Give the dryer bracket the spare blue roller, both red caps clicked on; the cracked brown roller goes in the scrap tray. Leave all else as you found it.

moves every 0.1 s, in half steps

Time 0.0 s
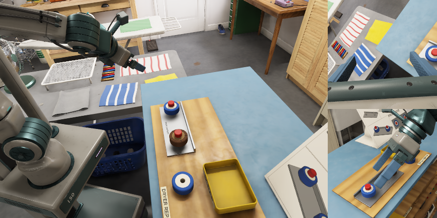C540 R462582408524568570573535441110e363523355

R500500500500500500495
R507506489497502499500
R518514473495508498489
R532524453492514496500
R542534437489518493488
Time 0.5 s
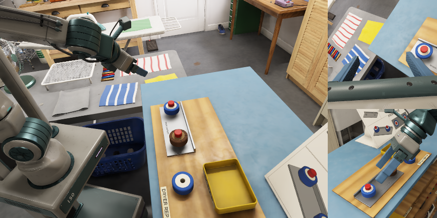C540 R467585401530570565570531435084e364522356

R550540425487522492500
R554542418486524490489
R555544415484524491500
R557546415484524491489
R556544413484526491500
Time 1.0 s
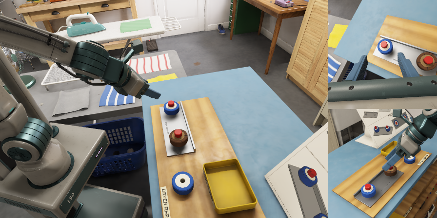C540 R481597379548574547556516419061e370522357

R556542413484526491491
R551540417486524490500
R550538423486522490496
R540532438489518493500
R529524454492514494500
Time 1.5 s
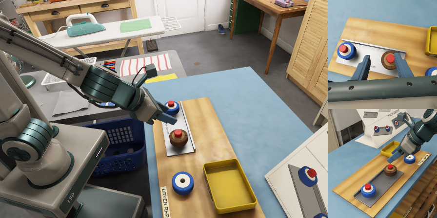C540 R494607359560575528540502408048e381521356

R516514473494510496500
R507504489
hold
hold
R501502502
R505516502
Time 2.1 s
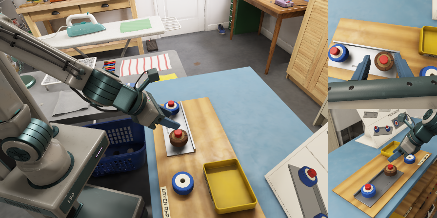C540 R495608357562574525537500407048e383521356

R512532504500500500497
R518548504
R521554505500500500491
R514550504
R505538502
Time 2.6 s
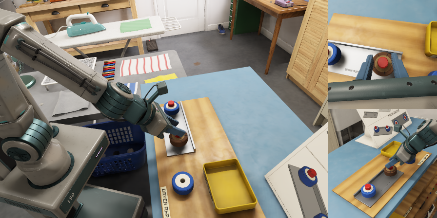C540 R499620358562574525537500407036e394522356

R500520500
hold
hold
R499500498500500500464
hold
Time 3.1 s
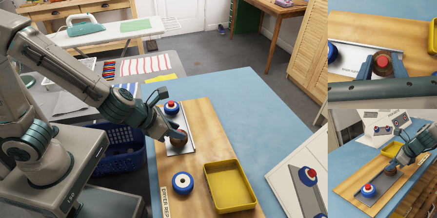C540 R499622358562574525537500407031e396523356

R500500500
hold
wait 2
R500490500
R500482500
R500476500
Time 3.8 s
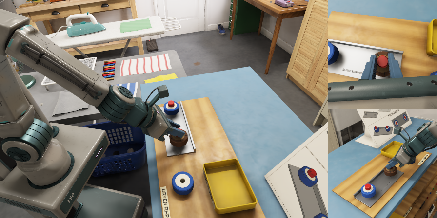C540 R499620358562574525537500407023e394523356

R500480500
R500488500
hold
R500500500
hold
R497500497
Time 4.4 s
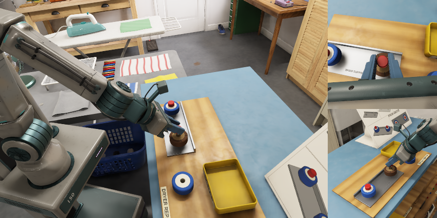C540 R499618358562574525537500407023e392522356

R485500488500502500500
R469500477500506500500
R449500463500510500500
R439504451500514500500
R444528454501512502500
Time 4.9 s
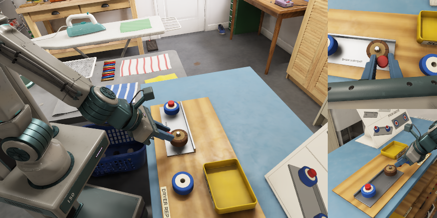C540 R490618351564574520531500405023e384521356

R457552468501508502500
R479564482
R494558494498502501500
R499544498
R500528500
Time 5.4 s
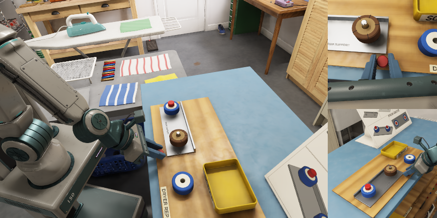C540 R484631346564575518527500404023e390522355

R497514499
hold
hold
hold
R500500500500500500517
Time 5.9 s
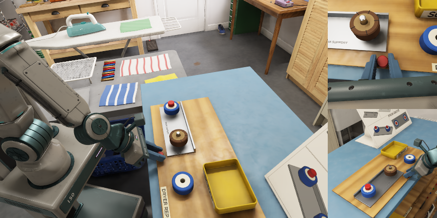C540 R484633346564574518527500404025e392522355

hold
hold
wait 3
R502480499500500500505
R503456501500500500519
R510432509501498497500
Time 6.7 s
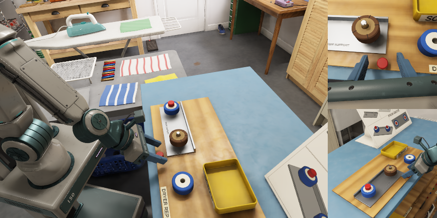C540 R484629346564574518527500404059e388522355

R522424520501496497515
R542440536502490495500
R557466548504486492506
R555490542502488493500
R539498533502490495500
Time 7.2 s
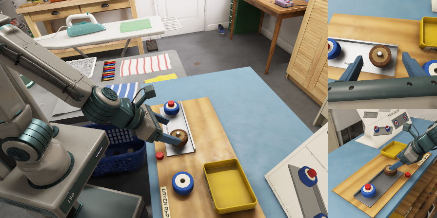C540 R495617355566571524535500406080e387522356

R519500517
hold
hold
R500498500
hold
hold
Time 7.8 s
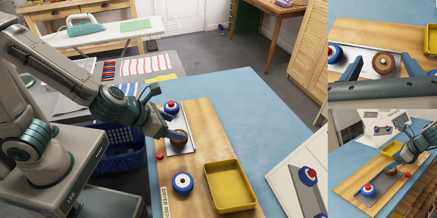C540 R497617357566570527537500407080e390522356

R503512501
R507526502500500500497
R510538503
R508542504500500500495
R505538502
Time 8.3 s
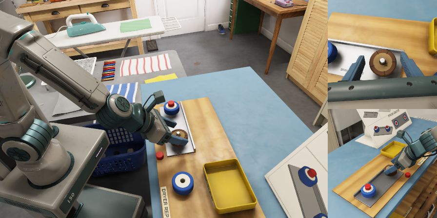C540 R499625358566570526537500407072e396523356

R502528499
R500514500
hold
R500500500
R500500500500500500460
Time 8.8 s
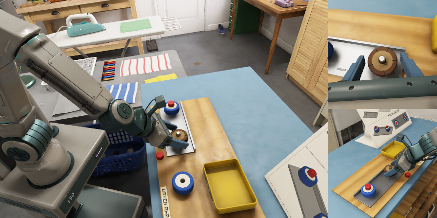C540 R499627358566570527537500407066e400524356

R500500500500500500460
R500500500500500500460
R500500500500500500490
R500500500500500500490
R500500500500500500490
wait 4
R500478500
R500452500
R501428497
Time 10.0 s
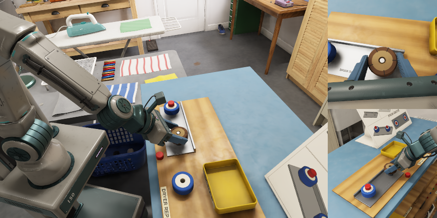C540 R499623358566570527537500407057e396523356

R509424489500502500500
R532448457500508500500
R555480426500514500500
R570502408500518500500
R570508408500518500500
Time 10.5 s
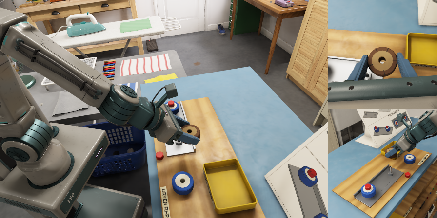C540 R509613345568570521529500404057e398523354

R569508406499518498500
R567510407499518498500
R563516413499516498500e571526486
R555524426500514500500
R539532448
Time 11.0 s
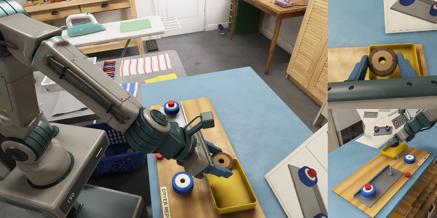C540 R526617322570571511515500401057e418530350

R521534469499504498500
R508520487
R501506497
hold
hold
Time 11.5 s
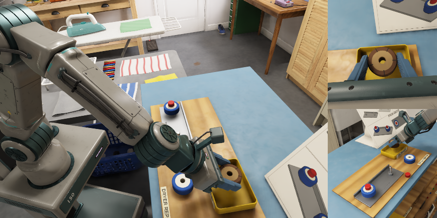C540 R529621318571570509513500401057e422532348

R500514500
R500528500
R499538498
R499538498
R500532500
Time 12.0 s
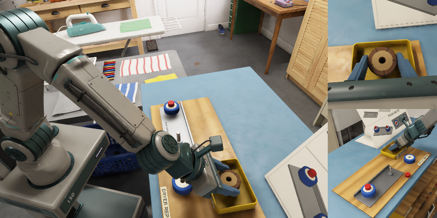C540 R529628318571570509513500401057e425534346

R500522500
R500510500
hold
hold
R500502500500500500510
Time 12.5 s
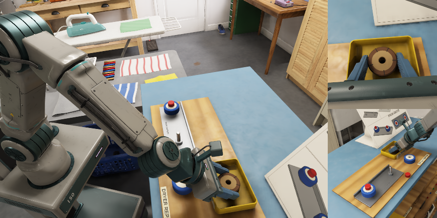C540 R529631318571570509513500401057e427535345

hold
hold
hold
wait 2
R500480500
R496458501500500500503
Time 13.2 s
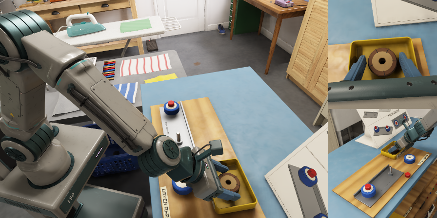C540 R529629318571570509513500401067e426535345

R480442503
R459442504501502502507
R431464507501504504500
R408492509499504504505
R404508510499504503500
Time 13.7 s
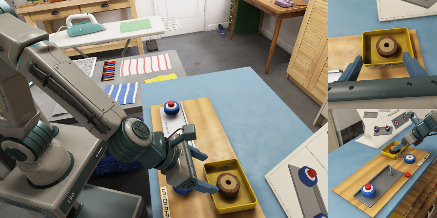C540 R512620319570571507511500401082e411527349

R414510509499504503500
R432508507
R453506504499502504500
R475504502
R492502501501500502503
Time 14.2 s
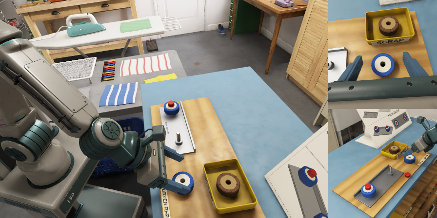C540 R499621321569573506508500400082e399524351

hold
hold
hold
hold
R503514501
R503528501500500500495
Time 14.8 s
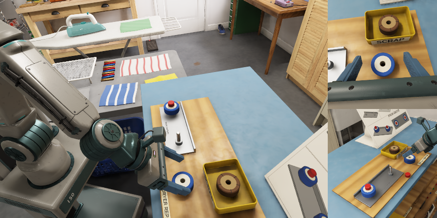C540 R499623321569573506509500400085e400524351

R503540501
R501544502500500500492
R500540500
R500528500
R500516500
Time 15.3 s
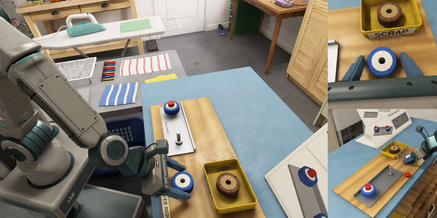C540 R500632321569573506509500400072e407526349

hold
hold
R500498500500500500460
R500498500500500500460
R500500500500500500460
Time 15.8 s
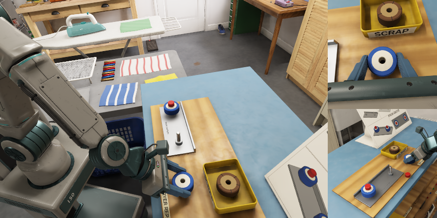C540 R500633321568573506509500400057e408526349

R500500500500502500490
R500500500500502500490
R500500500500500500490
hold
hold
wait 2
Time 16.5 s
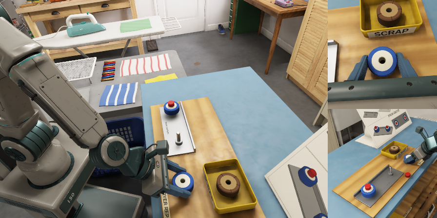C540 R500633321569573506508500400057e408526349

R499480503
R498460507
R500438517499498498500
R500428530500494500500
R500434555500488500500
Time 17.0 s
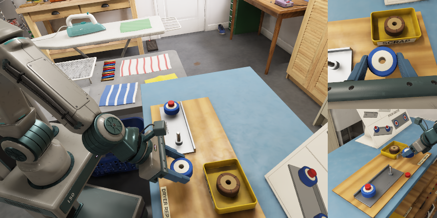C540 R500619326568573507511500401057e398523352

R500452578500482500500
R500478597500476500500
R499496600500472500500
R497504596500474500500
R498504585502478499500
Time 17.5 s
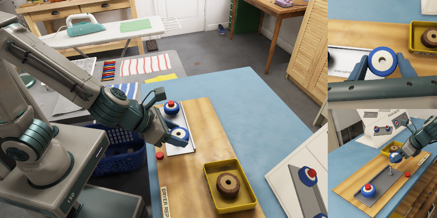C540 R500616351565573522532500405057e392522355

R499508564502484499500
R499512540
R500510519500498500500
hold
hold
hold
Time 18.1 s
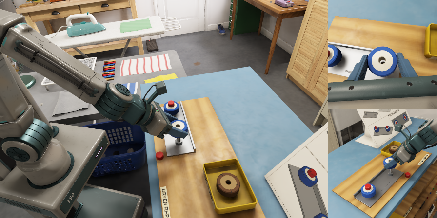C540 R499618358564572525537500407057e393522356

R498506501
R498512501
R500518500
R500522500
R500528500
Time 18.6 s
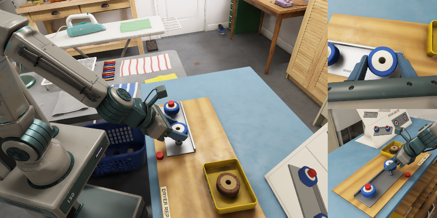C540 R499621358564572525537500407057e395523356

R499532498
R499534498
R500528500
R500518500
hold
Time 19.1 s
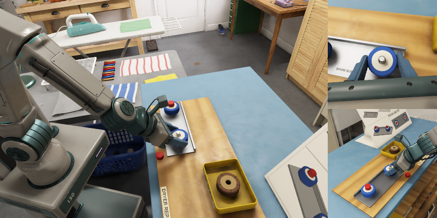C540 R499628358564572526537500407057e400524355

hold
R499504498501500502513
hold
hold
hold
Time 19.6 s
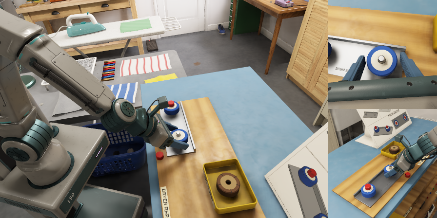C540 R499629358564572526537500407070e401524355

hold
hold
R495480498
R487458492500500500497
R474438481498502501500
R465438472498504501486
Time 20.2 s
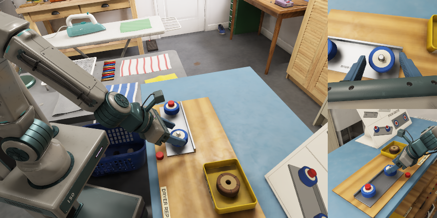C540 R497621356564573525536500407067e393522356

R451474462499510503500
R443516456499514504494
R453532461499514504500
R467524471499510503500
R482514485
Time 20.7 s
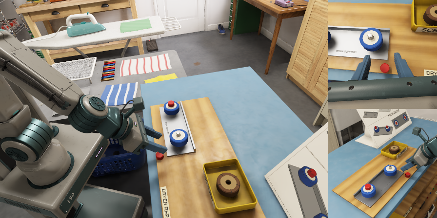C540 R485622347565574518527500404048e382521356

hold
R500500500
hold
R500502500
R500512500
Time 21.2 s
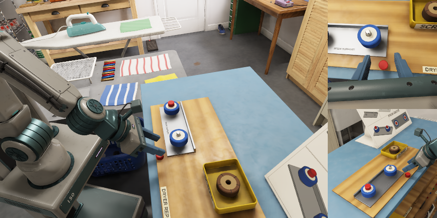C540 R484622346564574518527500404048e382521356

R500526500500500500496
R500538500
R500544500500500500492
R500538500
R499528498
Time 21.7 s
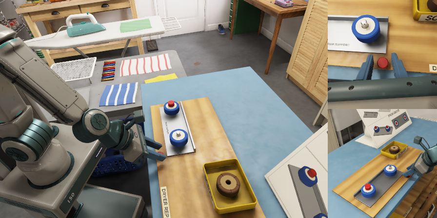C540 R484631346564574518527500404036e390522355

R499516498
hold
R500500500
R498500501500500500464
hold
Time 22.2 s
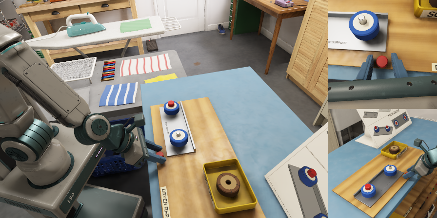C540 R484633346565574518526500404034e392522354

R500500500
hold
hold
hold
R500476500
R503450503
